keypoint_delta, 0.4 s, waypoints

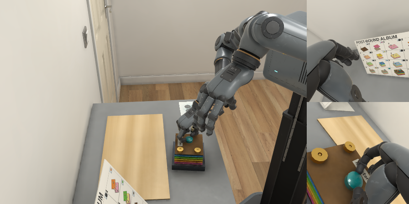R 121 918 1028, 0 100 -3, -91 -1 -41, 12, tips 16 27 106, 26 66 110, 6 45 63, -14 43 56. L 144 490 637, 0 100 0, 79 0 61, 96, tips 17 13 122, 29 -106 123, 6 -107 125, -18 -107 121. Base. Camera 1858, -2 58 82, 100 3 0

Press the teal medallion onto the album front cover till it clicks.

R498498500490500498513501508t504519494i498478488m500500500r500500500 L495501499502500500502501500 B500500501
